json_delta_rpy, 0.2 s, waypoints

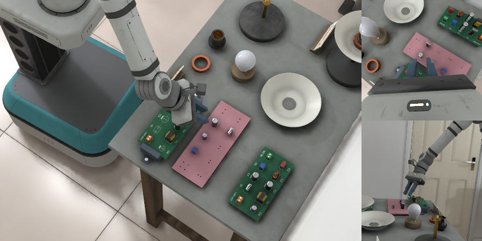R 618 -150 891, 48 32 -81, 55 -83 -1, 24. Camera 883 -785 2357, -19 37 -91, 87 50 2

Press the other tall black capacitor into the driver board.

{"arm": {"position": {"x": 12.7, "y": 11.1, "z": -1.8}, "rotation": {"roll": -0.3, "pitch": 0.1, "yaw": -9.5}, "grip": 0.28}}
